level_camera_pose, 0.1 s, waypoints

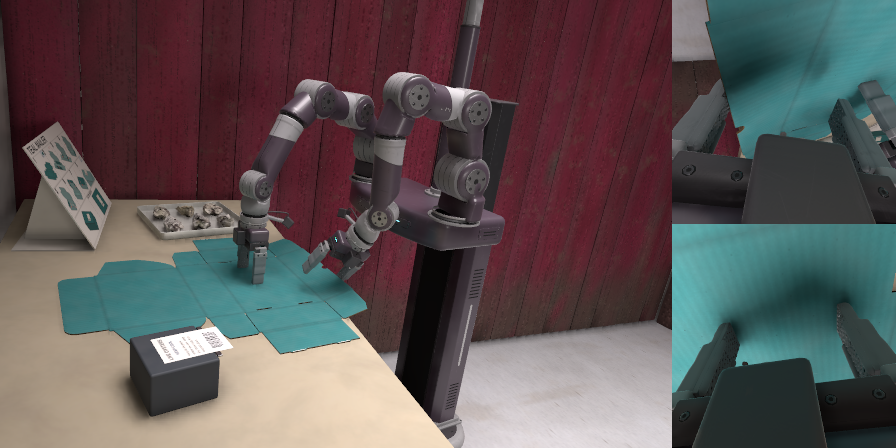R -157 536 1220, 0 100 0, -49 0 87, 94. L 28 512 1201, -54 81 22, -80 -41 -45, 94. Base. Camera 551, 3 30 95, 99 -11 0
R461634555500600500451500587094 L507628550446581522420459455094 B500500500

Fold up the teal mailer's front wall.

R461636555500600499450501587094 L506626550446581522420459457094
